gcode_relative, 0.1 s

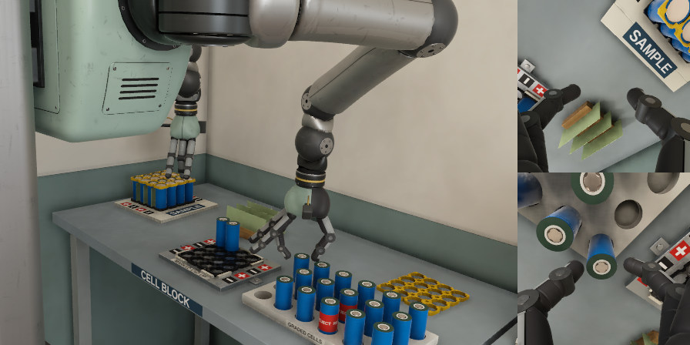R 475 -107 81, -3 3 -100, -65 76 4, 40, tips 0 -30 144, 23 98 133, 0 28 146, -23 103 129. L 548 346 156, 0 0 -100, 78 62 0, 47, tips 0 34 145, 23 -100 132, 0 -32 147, -23 -100 132. Base. Camera -371 -715 511, 73 64 -25, 67 -74 5

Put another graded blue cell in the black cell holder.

T1 G91 G1 X0.0 Y0.0 Z0.0 A0.0 B0.0 C0.0 S33.2
T1 M100 (thumb) 0.0 1.1 0.0
T1 M100 (middle) 0.0 -1.2 0.0
T2 G91 G1 X0.0 Y0.0 Z0.0 A0.0 B0.0 C0.0 S47.3
